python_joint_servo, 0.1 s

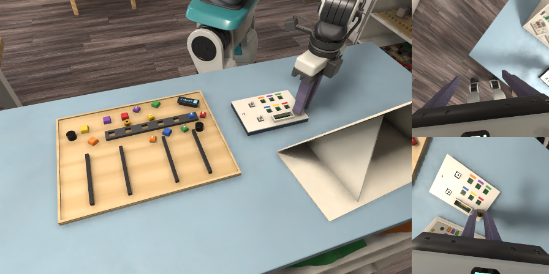R joints 106 -12 130 112 88 51 107, 350 -426 37, 0 0 -100, 37 93 0, 21. L joints 99 12 -87 88 99 -95 77, 441 0 234, 0 0 -100, 0 -100 0, 128. Torso joints 389. Base. Camera 342 -1037 552, -25 60 -76, 91 41 3
right.servo_j([1.842, -0.208, 2.262, 1.962, 1.537, 0.896, 1.876])
right.gripper.move(0.021)
left.servo_j([1.726, 0.209, -1.516, 1.539, 1.721, -1.662, 1.342])
left.gripper.move(0.128)
torso.move(0.389)
base.move(0.000, 0.000, 0.000)

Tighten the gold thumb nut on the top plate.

right.servo_j([1.840, -0.209, 2.259, 1.960, 1.535, 0.897, 1.415])
